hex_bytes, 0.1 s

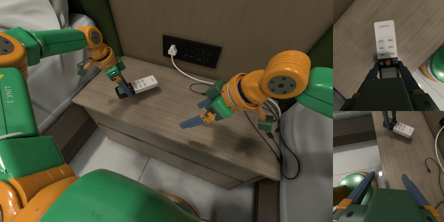R 76 340 228, -42 87 28, 63 5 78, 80. L -155 424 406, 22 97 11, 44 0 -90, 54. Camera 492, 0 82 58, 100 0 0

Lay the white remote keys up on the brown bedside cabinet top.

8008008008008008000007D47C182684080C72671E
